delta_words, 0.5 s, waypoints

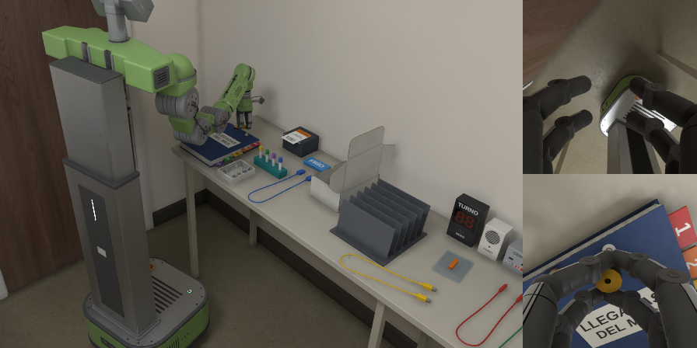R -51 1122 2086, 0 100 0, 25 0 -97, 0, tips 19 -2 145, 18 7 147, -18 0 143, -18 -8 148. L -636 1129 2159, 0 100 0, 100 0 -7, 33, tips 18 25 147, 18 -25 147, -18 -25 147, -18 25 147. Base. Camera 1198, 1 55 83, 100 -2 0

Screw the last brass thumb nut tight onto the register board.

R right 13 down 19 away 3 tipaway 0 open 1t499523485i500463473m500471480r500538473 L right 0 tipaway 0 open 1i500499500m500499500r500501500 B500500500
